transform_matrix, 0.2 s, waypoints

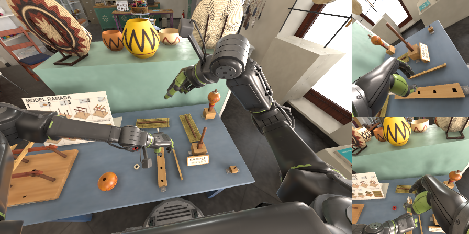R 444 -35 1171, 4 68 -73, 95 -25 -19, 19, tips 15 23 124, 15 71 125, 6 43 74, -10 40 66, -22 39 60. L 361 7 888, 1 0 -100, -35 94 0, 25, tips 15 -27 125, 23 -67 125, 7 -67 125, -10 -40 66, -22 -39 60. Base. Head -8 48. Camera 102 -11 1420, 66 -9 -74, -14 -99 0
right matrix: 0.306 0.952 0.035 0.444 0.686 -0.246 0.685 -0.035 0.660 -0.185 -0.728 1.171; gripper: 0.019; thumb: 0.015 0.023 0.124; index: 0.015 0.071 0.125; middle: 0.006 0.043 0.074; ring: -0.010 0.040 0.066; little: -0.022 0.039 0.060
left matrix: -0.938 -0.348 0.012 0.361 -0.348 0.938 -0.001 0.007 -0.011 -0.005 -1.000 0.888; gripper: 0.025; thumb: 0.015 -0.027 0.125; index: 0.023 -0.067 0.125; middle: 0.007 -0.067 0.125; ring: -0.010 -0.040 0.066; little: -0.022 -0.039 0.060
base: 0.000 0.000 0.000
head: -0.141 0.833

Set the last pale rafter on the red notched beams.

right matrix: 0.305 0.952 0.035 0.444 0.686 -0.245 0.685 -0.035 0.660 -0.185 -0.728 1.171; thumb: 0.015 0.024 0.124; ring: -0.010 0.041 0.066; little: -0.021 0.039 0.059
left matrix: -0.980 -0.197 0.011 0.357 -0.197 0.980 -0.002 -0.035 -0.010 -0.005 -1.000 0.874; gripper: 0.026; index: 0.023 -0.067 0.126; middle: 0.007 -0.068 0.125; ring: -0.010 -0.040 0.065; little: -0.021 -0.039 0.060
